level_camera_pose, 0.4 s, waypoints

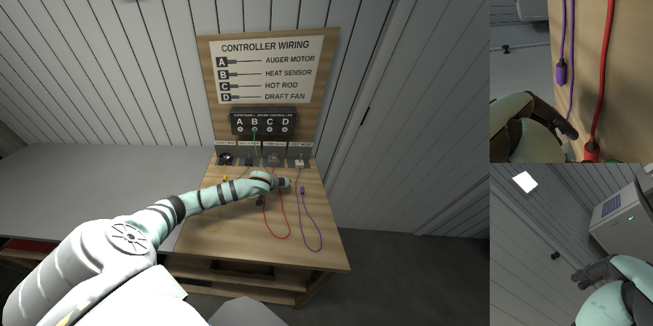R 496 93 32, 2 12 99, 97 25 -5, 81, tips 13 -10 103, 18 89 104, 3 90 105. L 125 536 486, 0 68 74, -100 -1 1, 16, tips 13 -19 104, 13 -59 105, 5 -37 62. Base. Head 36 37. Camera 558, -3 65 76, 100 5 0
R624523258502512599597525495081t500500500i500500500m500500500 L531634372500568574400499501016t500500500i500500500m500500500 B500500500 E500500

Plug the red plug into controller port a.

L530637375500568574400499500010t500498500i500501499m500500499 E499500
